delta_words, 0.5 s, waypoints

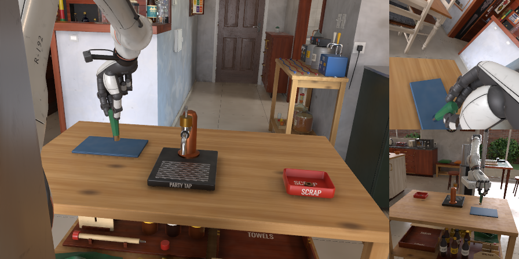R -242 299 966, 2 100 9, -56 -6 83, 20, tips 21 45 176, 34 86 178, 9 86 177, -14 57 84, -30 57 76. Camera 443, 1 34 94, 100 -3 0

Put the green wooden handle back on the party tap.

R right 50 up 52 near 28 tipaway 17 ccw 11 tipright 5 close 15t503526491i497487495m500489495r499502496l500501497
